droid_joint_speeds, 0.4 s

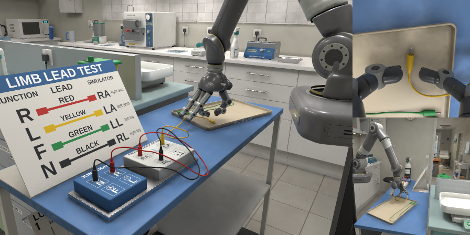R joints 32 28 -4 124 -4 33 -87, 420 -250 37, 1 1 -100, 77 64 1, 22, tips 0 -24 158, 30 123 158, 0 21 160, -30 121 160. Torso joints 790. Base. Camera 299 857 409, 22 -92 -33, -97 -24 1

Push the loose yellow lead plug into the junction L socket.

[-0.02, 0.01, -0.01, 0.00, 0.01, 0.01, 0.05, 0.85, 0.000, 0.000, 0.000, 0.000, 0.002, -0.003, 0.000, 0.000, 0.000, 0.000, 0.000, 0.000, 0.000, 0.000, 0.000, 0.000]
